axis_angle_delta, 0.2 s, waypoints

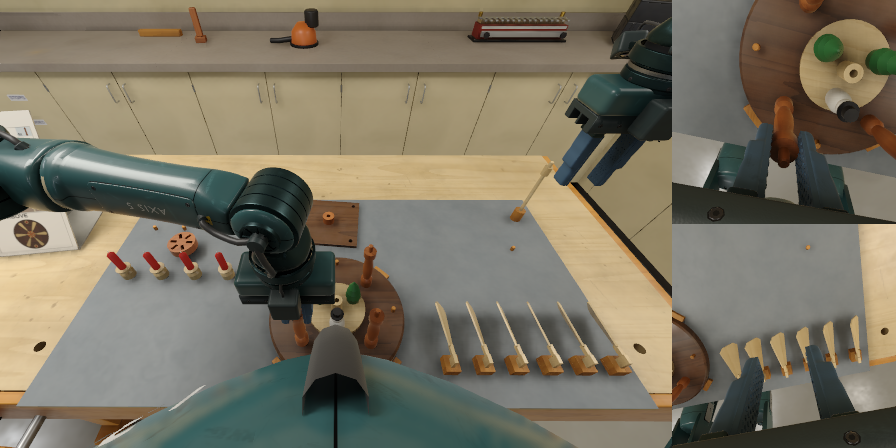R 420 -334 291, 0 0 -100, -1 -100 0, 36. L 294 57 138, 0 0 -100, 0 -100 0, 20. Base. Head 0 47. Camera 109 0 528, 68 0 -73, 0 -100 0

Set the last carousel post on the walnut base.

right position: 0.0 0.0 0.0
left position: 0.0 0.0 -0.9; rotation: 0.99 -0.07 -0.11 0.1; gripper: 0.0
